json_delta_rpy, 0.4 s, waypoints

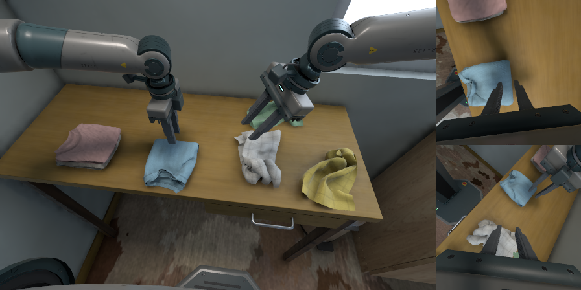R 516 -32 986, 0 43 -91, 87 45 21, 39. L 534 198 903, -1 0 -100, 100 -2 -1, 32. Base. Head 7 53. Camera 130 9 1414, 60 7 -80, 12 -99 0

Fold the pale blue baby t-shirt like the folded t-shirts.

{"right": {"position": {"x": 0.1, "y": -0.1, "z": 0.0}, "rotation": {"roll": 0.0, "pitch": 0.0, "yaw": 0.3}}, "left": {"position": {"x": 1.3, "y": -0.2, "z": -13.1}, "rotation": {"roll": 0.0, "pitch": -0.1, "yaw": -0.1}}, "base": {"forward": -0.1, "left": -0.2, "turn_left": 0.0}, "head": {"pan": -0.1, "tilt": -0.1}}
